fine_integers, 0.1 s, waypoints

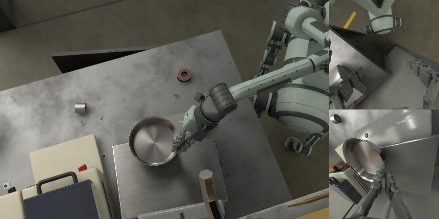R 640 -458 176, 39 -31 -87, 3 95 -32, 5. L 407 -29 301, 0 0 -100, 0 100 0, 116. Camera 872 -417 1169, -31 -11 -94, -31 95 -1
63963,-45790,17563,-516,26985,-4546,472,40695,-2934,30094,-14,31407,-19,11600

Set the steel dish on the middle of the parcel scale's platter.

67416,-42254,17463,-500,27002,-4667,0,40670,-2924,30093,-13,31410,-30,11600
